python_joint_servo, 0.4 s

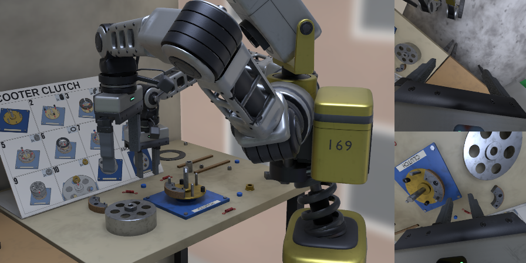R joints 100 42 -110 105 -87 76 -77, 434 -174 102, 1 0 -100, 67 75 0, 36. L joints -13 129 34 123 -50 82 -133, 318 248 297, 0 0 -100, 0 100 0, 110. Torso joints 433. Base. Camera -76 1138 618, 26 -92 -28, -96 -27 -1
right.servo_j([1.746, 0.738, -1.913, 1.840, -1.514, 1.320, -1.339])
right.gripper.move(0.036)
left.servo_j([-0.232, 2.251, 0.596, 2.153, -0.868, 1.429, -2.325])
left.gripper.move(0.110)
torso.move(0.433)
base.move(0.000, 0.000, 0.000)

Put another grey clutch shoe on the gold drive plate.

right.servo_j([1.639, 0.445, -1.858, 1.308, -1.447, 1.341, -1.564])
right.gripper.move(0.040)
